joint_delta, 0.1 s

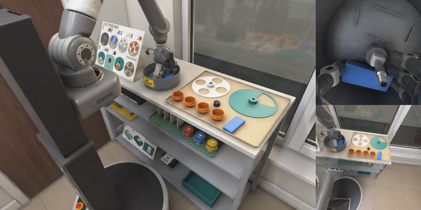R joints -9 38 -6 118 -1 27 -19, 527 22 50, 1 -2 -100, 98 18 1, 82, tips 0 -58 176, 30 47 178, 0 48 178, -30 57 178. Torso joints 825. Base. Camera -212 -649 649, 54 56 -63, 66 -75 -9

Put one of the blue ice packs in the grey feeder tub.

R503515503498506482504496t500503500i500500500m500500500r500494500 B500500500
